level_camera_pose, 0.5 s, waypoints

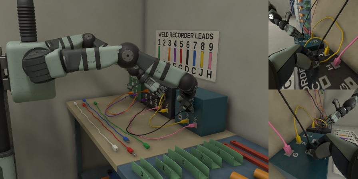R 249 354 1071, 55 78 30, -47 -1 88, 1, tips 14 30 104, 14 49 106, 5 38 53, -8 36 47. L 138 357 1272, 58 76 30, -46 0 89, 2, tips 13 -28 104, 15 -49 106, 5 -36 57, -9 -34 51. Base. Camera 466, 0 24 97, 100 0 0
R562588518555578530453499588001t500500500i500500500m500500500r500500500 L534589568558576530454500589002t500500500i500500500m500500500r500500500 B500500500

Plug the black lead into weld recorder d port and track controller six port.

R564588518556577530453499588000t500535480i509458468 L536589570558576529454500589000t505463478i508538473m500500497r500499497
